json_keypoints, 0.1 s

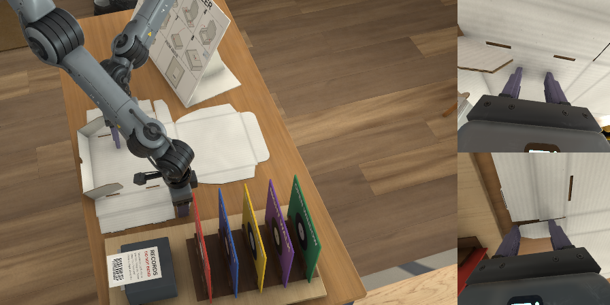R 496 -123 17, -7 3 -100, -91 40 7, 58. L 246 -113 18, 24 -12 -96, 44 90 0, 46. Base. Camera 1112 -497 1181, -45 39 -80, 65 76 1
{"right": {"points": [504.4, -126.9, 136.3, 532.2, -138.8, 13.7, 460.6, -107.3, 19.5]}, "left": {"points": [217.5, -98.3, 133.5, 261.2, -83.1, 17.9, 231.8, -142.4, 17.9]}, "base": [0.0, 0.0, 0.000]}

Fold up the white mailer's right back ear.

{"right": {"points": [494.8, -142.5, 135.9, 526.4, -138.7, 14.1, 456.7, -108.2, 20.9]}, "left": {"points": [216.4, -96.9, 123.6, 260.5, -82.3, 8.1, 231.0, -141.6, 8.4]}, "base": [-0.1, 0.1, 0.000]}
